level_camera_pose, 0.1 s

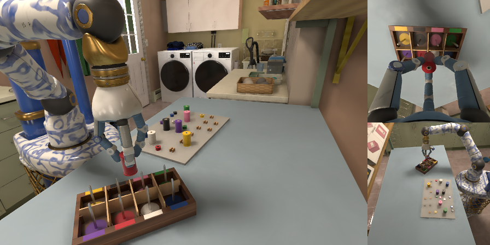R -126 219 357, 1 100 1, 99 0 -10, 23, tips 0 -19 146, 18 11 146, -17 10 146. Base. Camera 365, -2 39 92, 100 5 0
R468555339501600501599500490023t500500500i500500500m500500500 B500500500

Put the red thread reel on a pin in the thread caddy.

R465557331501600501598500481008t500511495i488492494m512492494
